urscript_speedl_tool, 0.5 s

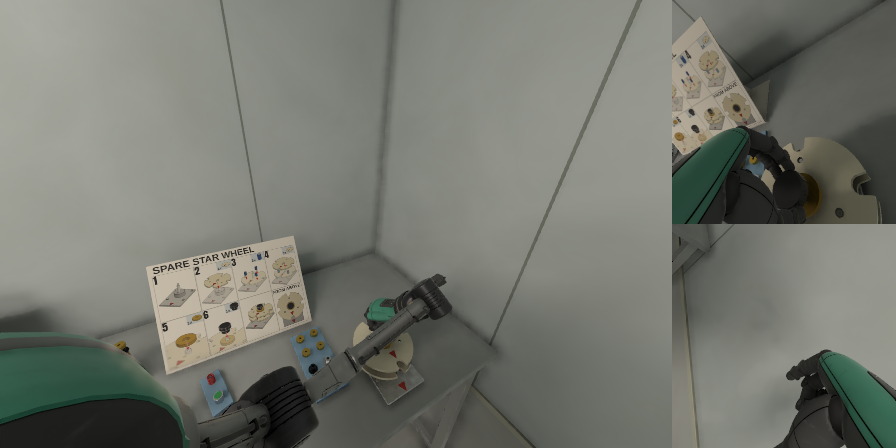R 597 355 -175, 37 93 0, 32 -13 94, 64, tips 15 -7 124, 15 101 125, 6 44 74, -10 41 66, -21 39 60. L 126 526 426, 1 100 0, 72 0 -69, 35, tips 16 -19 124, 24 -69 125, 6 -69 125, -10 -43 56, -22 -42 51. Base. Head 28 25. Camera 1489, 0 43 90, 100 1 0

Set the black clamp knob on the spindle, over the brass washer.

speedl(in_tool([0.000, 0.000, 0.000, 0.00, 0.00, 0.00]), a=5) # right
rq_move(84) # right
set_thumb([0.000, 0.000, 0.000]) # right
set_index([0.000, 0.000, 0.000]) # right
set_middle([0.000, 0.000, 0.000]) # right
set_ring([0.000, 0.000, 0.000]) # right
set_little([0.000, 0.000, 0.000]) # right
speedl(in_tool([0.002, 0.001, -0.001, 0.00, 0.00, 1.50]), a=5) # left
rq_move(201) # left
set_thumb([0.000, 0.000, 0.000]) # left
set_index([0.000, 0.000, 0.000]) # left
set_middle([0.000, 0.000, 0.000]) # left
set_ring([0.000, 0.000, 0.000]) # left
set_little([0.000, 0.000, 0.000]) # left
set_base([0.000, 0.000, 0.000])
set_head([0.00, 0.00])
